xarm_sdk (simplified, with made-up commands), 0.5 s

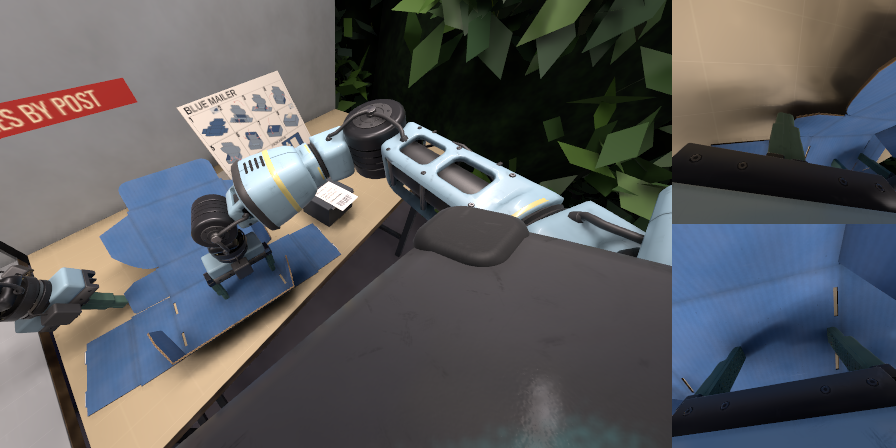R 488 -58 15, 0 0 -100, -3 -100 0, 109. L 613 185 27, 9 -43 -90, 0 -90 43, 0. Base. Head -40 48. Camera 149 -50 508, 51 -43 -74, -64 -77 0
right.set_servo_cartesian([488.3, -58.4, 14.9, 179.9, -0.2, -1.6])
right.set_gripper_position(845)
left.set_servo_cartesian([612.6, 185.4, 27.4, 154.3, -4.6, 2.0])
left.set_gripper_position(0)
base.move(0.0, 0.0, 0.0)
head.move(-40.0, 48.0)

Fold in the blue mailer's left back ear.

right.set_servo_cartesian([488.7, -59.6, 14.4, 180.0, -0.1, -1.4])
right.set_gripper_position(850)
left.set_servo_cartesian([616.9, 171.1, 25.6, 153.1, -5.1, 2.6])
left.set_gripper_position(3)
base.move(0.1, -0.1, 0.0)
head.move(-39.9, 48.0)
